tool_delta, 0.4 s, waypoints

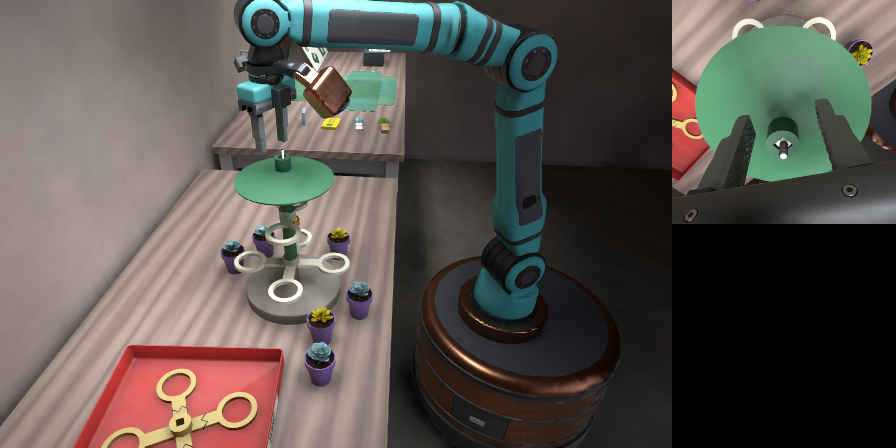R -132 375 856, -1 100 0, 59 0 81, 51. Base. Camera 747, -1 56 83, 100 1 0

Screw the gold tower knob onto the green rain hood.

R586543544500500511500 B500500500
